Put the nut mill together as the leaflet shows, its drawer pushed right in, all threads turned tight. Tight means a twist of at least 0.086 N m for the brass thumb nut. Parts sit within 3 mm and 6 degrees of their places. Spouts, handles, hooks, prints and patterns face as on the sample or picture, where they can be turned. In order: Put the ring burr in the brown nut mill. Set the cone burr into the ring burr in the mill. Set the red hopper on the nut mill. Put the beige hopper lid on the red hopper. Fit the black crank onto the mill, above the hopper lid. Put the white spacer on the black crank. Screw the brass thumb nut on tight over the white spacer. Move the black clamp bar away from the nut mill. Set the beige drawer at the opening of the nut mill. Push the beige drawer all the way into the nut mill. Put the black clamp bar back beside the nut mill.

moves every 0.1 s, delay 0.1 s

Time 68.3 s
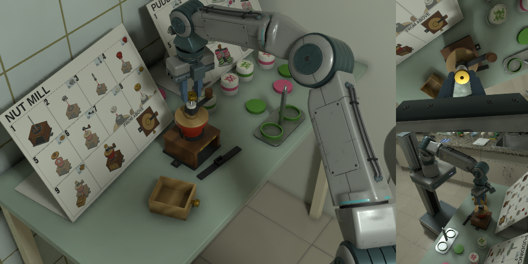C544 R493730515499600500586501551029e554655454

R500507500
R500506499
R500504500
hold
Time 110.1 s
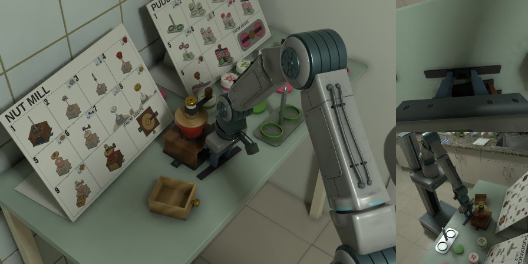C544 R511775503486598515428500430032e548648446

R500500500500500500497
hold
R500500500500500500497
hold
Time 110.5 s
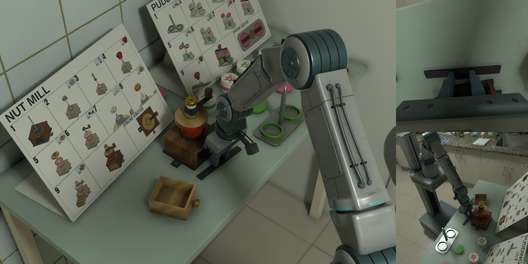C544 R511775503486598515428500430027e548648446

R500500500500500500497
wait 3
R500495499
R500490497
R502487490500499500500
R505489480500497500500
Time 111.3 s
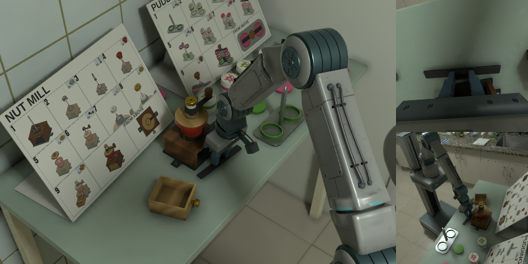C544 R511773502486598515428500430027e549647445

R509494466500496500500
R512498456500495500500
R512500453500494500500
R511500456500494500500
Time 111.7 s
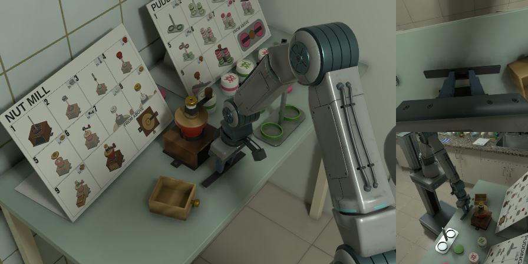C544 R515770488485598514432500426027e552638438

R509505466499495500500
R506510477499497500500
R503512490
R501510496
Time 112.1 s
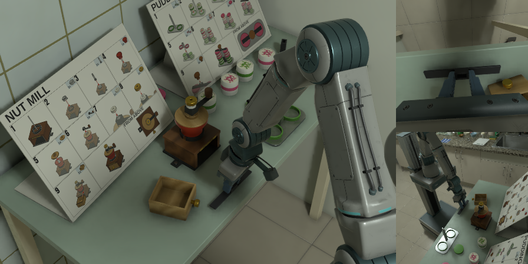C544 R518772476484598513437500423027e553636436

hold
R500502500
hold
R500500500
hold
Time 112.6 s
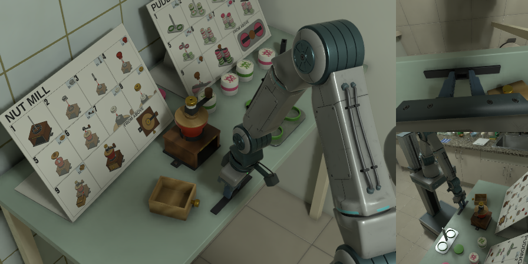C544 R518774475484598512437500422027e552637437

R500500500500500500516
hold
hold
hold
R500496500
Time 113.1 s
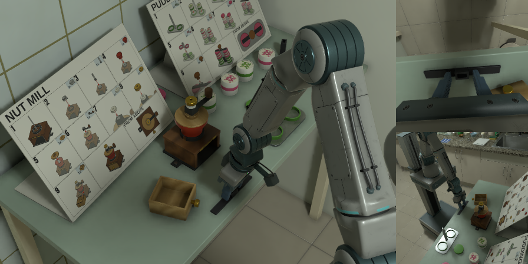C544 R518774475484598512437500422043e552637437

R500490500
R498479499500499500500
R495467498500498499500
R486461495498495498540
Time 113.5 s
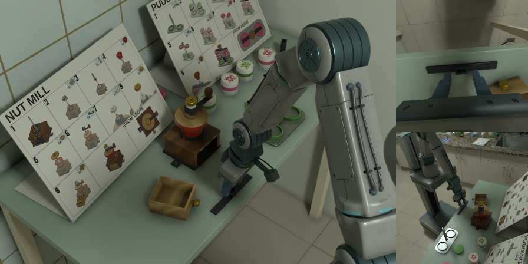C544 R517769475484598512438500422043e553635435

R474465490497490496540
R462478486496486493540
R455493483495483491527e474507499
R454503483495483491500
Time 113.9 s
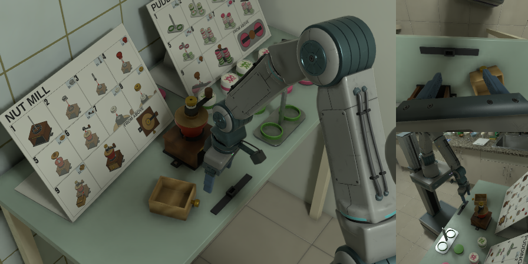C544 R506757471489599506449500414097e551629426

R459507485496484492500
R468508488497488494500
R480509492498492496500
R491507497
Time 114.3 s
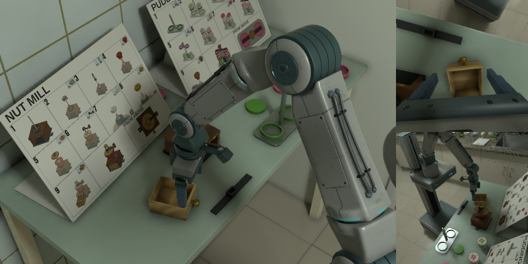C544 R491760465499600500467499405100e540635429

hold
hold
hold
R500505501
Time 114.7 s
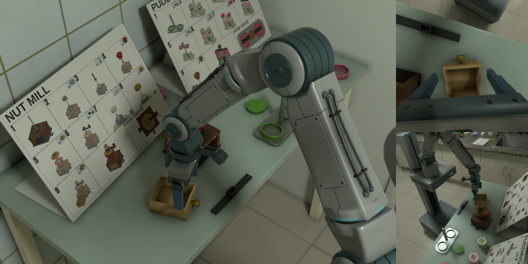C544 R490761465500600499469499405100e538637429

R500511500
R500519500
R500522500
R500520500
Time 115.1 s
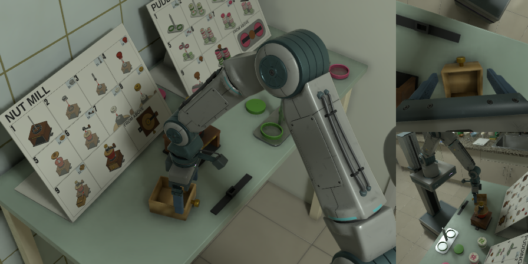C544 R490766465500600499469499405100e536639431

R500515500
R500509500
hold
hold
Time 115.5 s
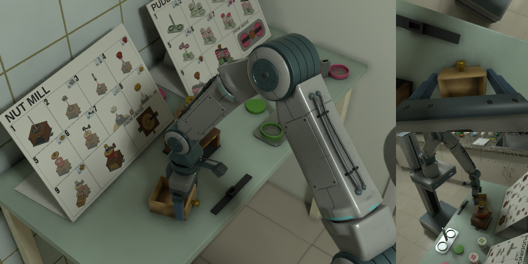C544 R490772465500600499469499405100e533642434

R500499500500500500460
R500499500500500500460
R500500500500500500460
R501500500500500500490
R501500500500500500490
R500500500500500500490
hold
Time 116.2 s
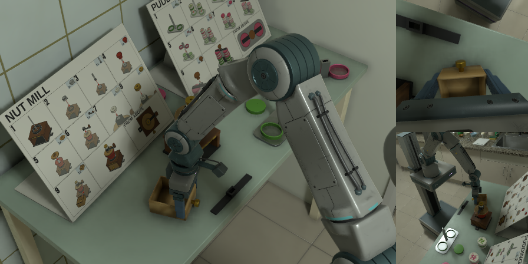C544 R490772465500600499469499405086e533642434

R500500500
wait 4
R500493500
R500485500
R501471501
R503459502500501500500
R505449505500503500500
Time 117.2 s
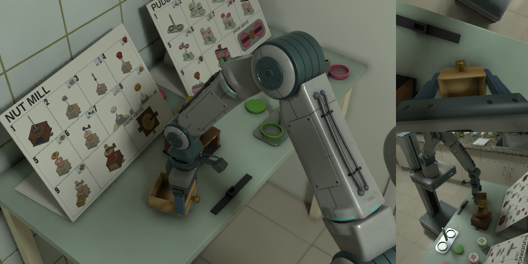C544 R490766465500600499469499405086e536639431

R509445508500504500500
R516446513500507500500
R523450518500509500500
R531460525500513500500
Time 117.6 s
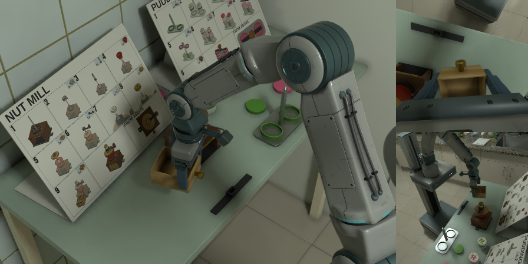C544 R494743469500600500462500407086e547628422

R537472531500516500500
R542490534500518500500
R541507533500518500500
R535527528500515499500
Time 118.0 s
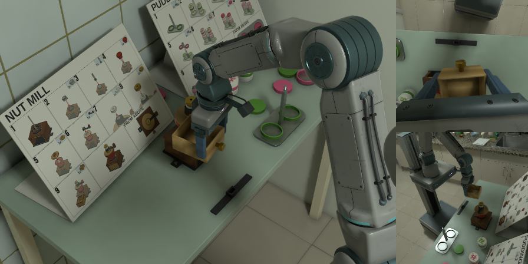C544 R510733481499600500443499418086e554626422

R528542522500512499500
R518552515500508500500
R512555510500505500500
R507553506500503500500
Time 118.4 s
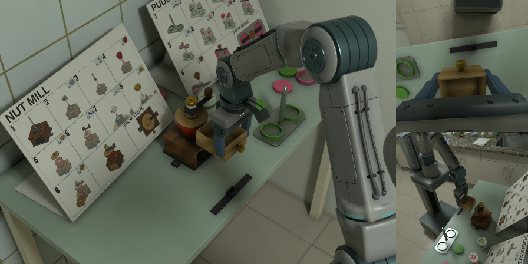C544 R520751489500600499431499428086e552634434

R504547503
R502535501
R501522500
R499510500
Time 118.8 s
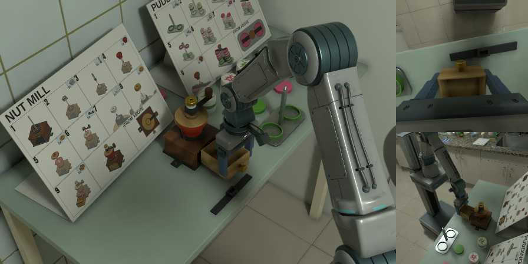C544 R521768490500600499430499429086e549642441

hold
hold
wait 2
R499500501
R497500502501501500500
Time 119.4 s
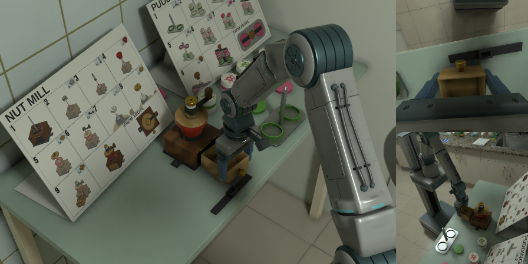C544 R521770490500600499430499429086e549643442

R495500503
R495500503
R495500501
R495500501500499501500
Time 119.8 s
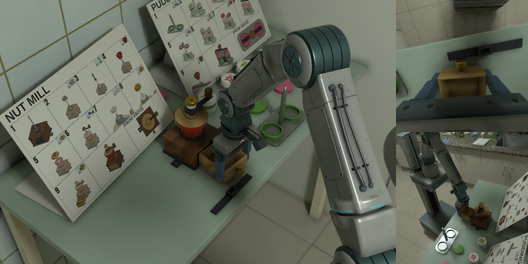C544 R520770491500600500429500430086e548643442

R495500503500496501500
R497500506500493501500
R498499508500492500500
R499499508500493500500
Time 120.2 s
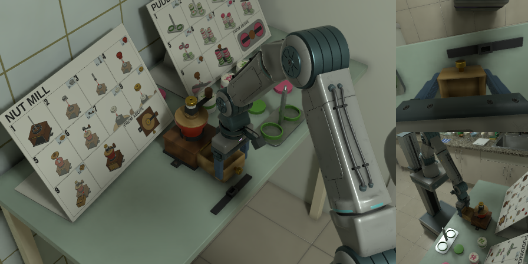C544 R519770493500600499433499426086e548644443

hold
R498500503501498501500
hold
hold
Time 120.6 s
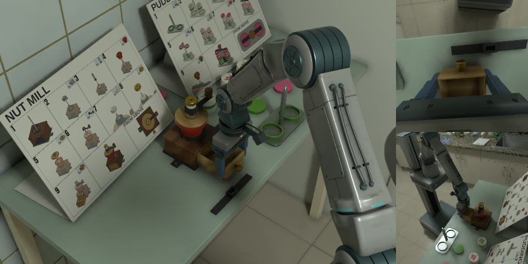C544 R519770494500600499437500423086e549645444

hold
R495500504
R492500507
R486500511
R483500514
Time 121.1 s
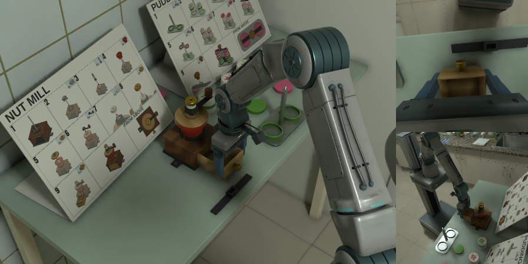C544 R517770495500600499437500422086e548646445

R484500513
R487500510
R492500506
hold
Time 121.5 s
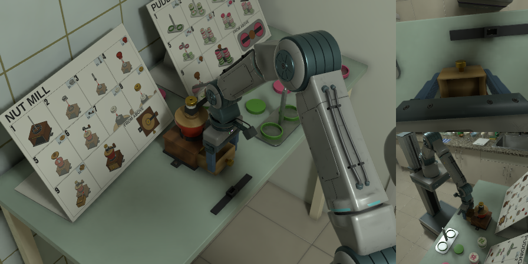C544 R512770499500600499437500422086e545649446

hold
hold
R498500502500500500510
hold
hold
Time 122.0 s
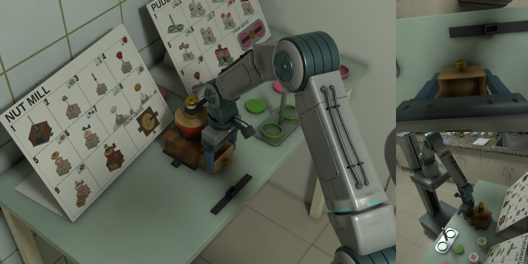C544 R512770500500600499437500422096e545649446

R501500499
R502500498501500502500
R503501498503500504500
R505501496506500508500
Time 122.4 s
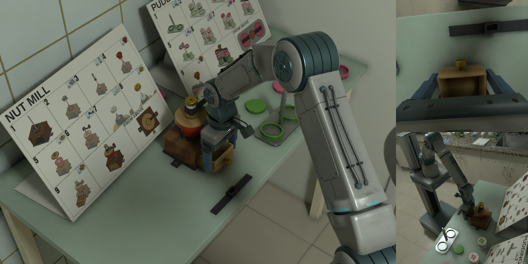C544 R512770500500600500437499422096e545649446

R508501494510500512500
R510501492512500514500
R511500492512500515500
R509500493510500513500
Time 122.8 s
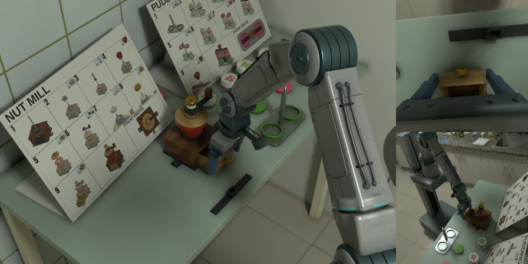C544 R514770498486598512437500422096e553644444

R508500495508500510500
R504499497505499506500
hold
R500500499500500501500
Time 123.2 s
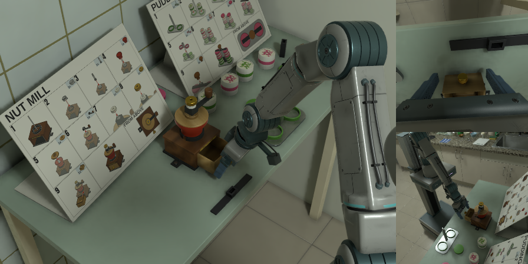C544 R518770496472593523437500422096e564641444

hold
R500500500500500500462
hold
hold
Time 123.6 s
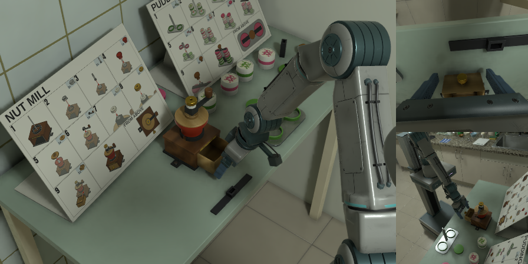C544 R518770495471593523437500422072e565641444

hold
R499501501
R496502503
R491502507
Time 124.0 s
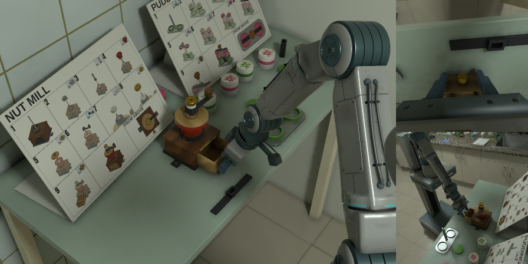C544 R517770496471593523437500422058e565642444

R486501511
R481500515
R476499519
R476500519
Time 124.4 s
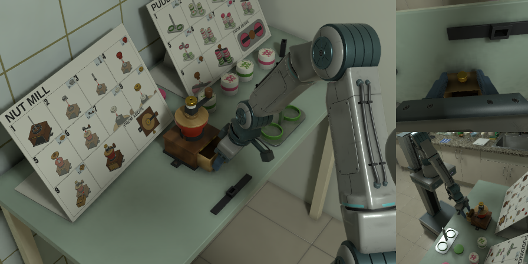C544 R512771500471593523437500422058e561644446

R479499516
R485500512
R489499509
R493499506
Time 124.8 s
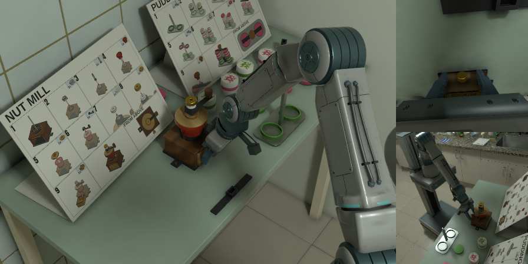C544 R506771505472593522437500422058e556647448

R495500503
hold
hold
hold
R501499499
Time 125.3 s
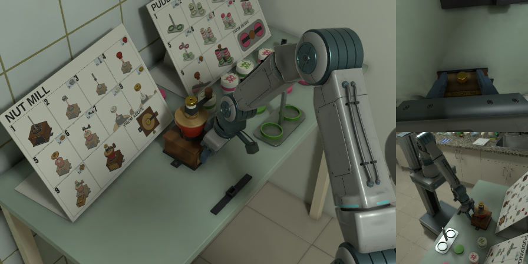C544 R505771506472593522437500422058e555648448

R507498494
R517497483500500500500
R524496472499500499485
R522496459497500496500
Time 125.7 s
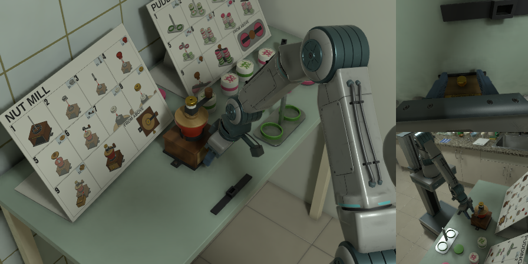C544 R509770501472593523437500422058e558645447

R518496450494500493500
R513496449493500492500
R512496455494500493500
R509498468496500495500
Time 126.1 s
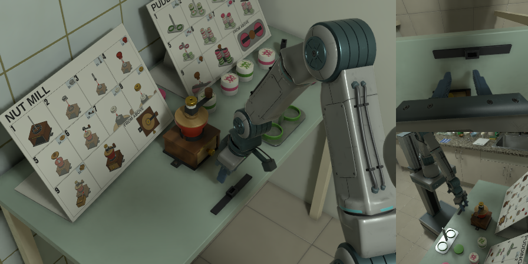C544 R516768481480597515437500422043e555635436

R505499480497500496500
R502500491
R501499497
hold
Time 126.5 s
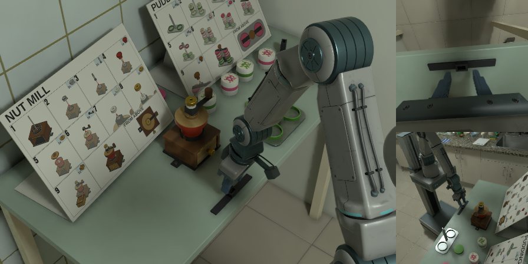C544 R518768475484598513437500422043e553633433

hold
hold
R500503500
R500506500
R500511500
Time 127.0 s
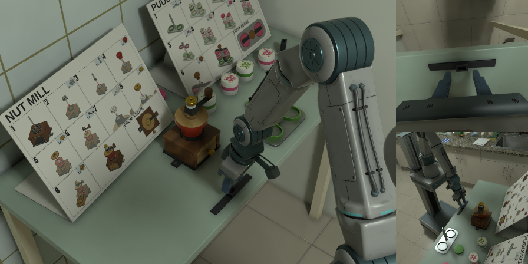C544 R518768475484598513437500422043e554633433

R500514500
R500514500
R500510500
R500505500
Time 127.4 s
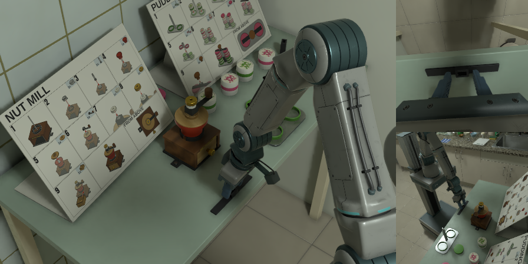C544 R518774475484598513437500422043e551637437

hold
hold
R500499500500500500497
hold
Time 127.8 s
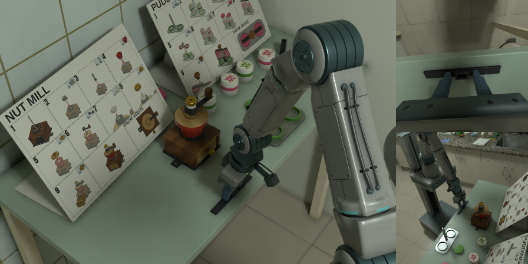C544 R518775475484598513437500422043e551637437

R500500500500500500497
R500500500500500500497
R500500500500500500497
R500500500500500500497
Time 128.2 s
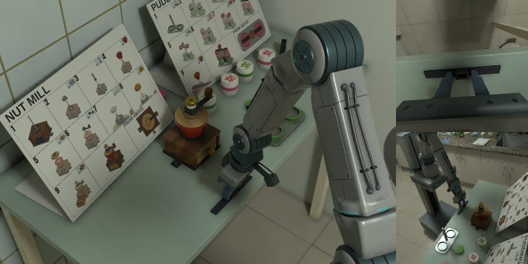C544 R518774475484598513437500422036e551637437

R500500500500500500497
R500500500500500500497
R500500500500500500497
R500500500500500500497
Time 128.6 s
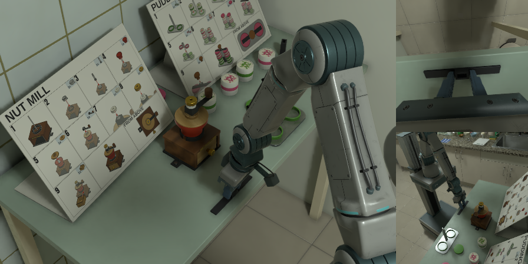C544 R518774475484598513437500422030e551637437

R500500500500500500497
R500500500500500500497
hold
R500500500500500500497
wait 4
R500495500
R500490502
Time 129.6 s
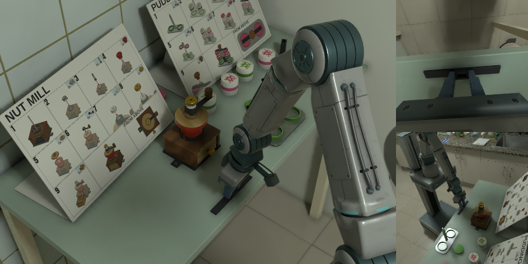C544 R518774475484598513437500422027e551637437

R498488509500502500500
R496490519500503500500
R492494532500504500500
R491497541500505500500
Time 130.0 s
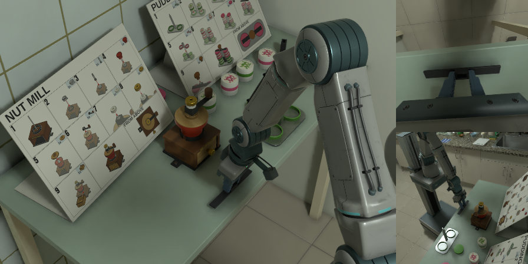C544 R517770480484598513435500424027e552637437

R490500545500506500500
R491501542500506500500
R493506531500505500500
R495510520
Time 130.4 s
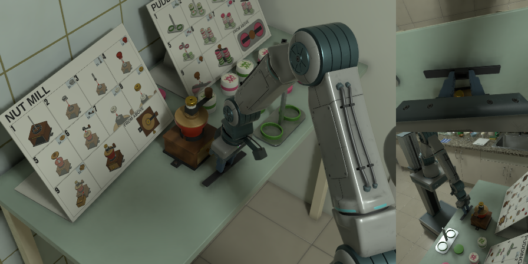C544 R514770495485598514430500429027e551642442

R497511509
R499509503
hold
hold
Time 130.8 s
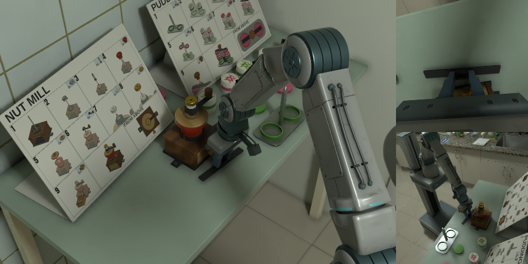C544 R512775500486598514428500430027e549647445

hold
R500500501500501500516
hold
R500500500
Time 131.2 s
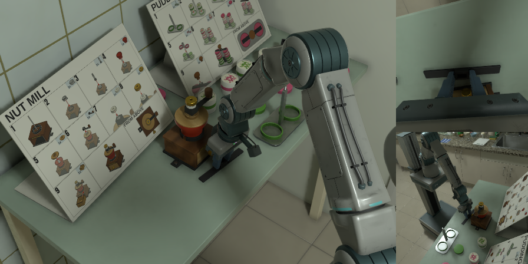C544 R512775501486598514428500430042e549647445

hold
R501497500
R500491500
R502481499
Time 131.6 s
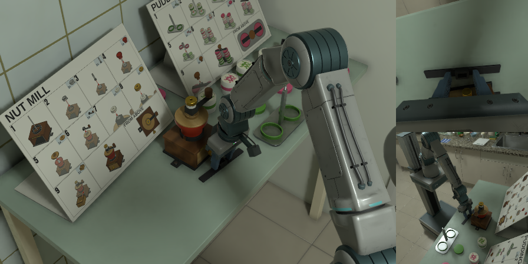C544 R512774501486598514428500431043e548647445

R504469496
R510459492
R516453487
R520454484
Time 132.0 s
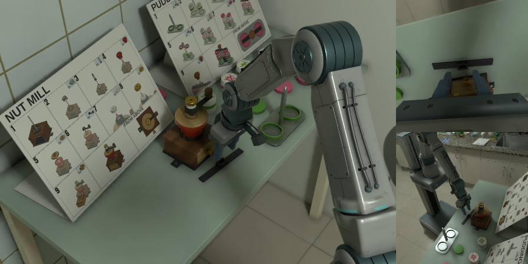C544 R515761499486598515428500431043e552640439

R520458484
R516467487
R510478491
R506488495
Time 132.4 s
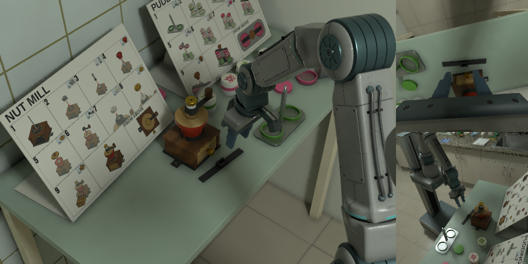C544 R522745493486598515428500431043e559628427

hold
hold
hold
R500500501
